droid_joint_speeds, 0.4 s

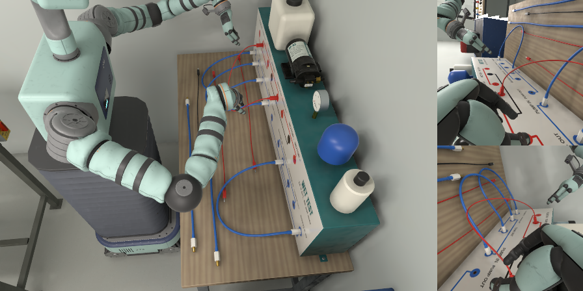R joints 70 46 -57 108 79 -62 -7, 521 -16 242, 55 0 -84, 0 100 0, 12, tips 13 22 105, 13 57 106, 5 36 62. L joints 36 58 -4 96 119 -92 -55, 543 309 274, 59 -4 -81, 7 100 0, 12, tips 13 -22 104, 13 -57 105, 5 -36 62. Torso joints 294. Base. Camera 382 -696 1011, 5 57 -82, 100 -8 0

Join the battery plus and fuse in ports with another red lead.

[0.00, -0.02, 0.00, -0.08, 0.04, 0.03, -0.08, 0.85, 0.000, 0.000, 0.000, 0.000, 0.000, 0.000, 0.000, 0.000, 0.000, 0.05, -0.04, -0.04, -0.08, -0.02, -0.01, -0.02, 0.84, 0.000, 0.000, 0.000, 0.000, 0.000, 0.000, 0.000, 0.000, 0.000, 0.000, -0.200, 0.013, -0.003]
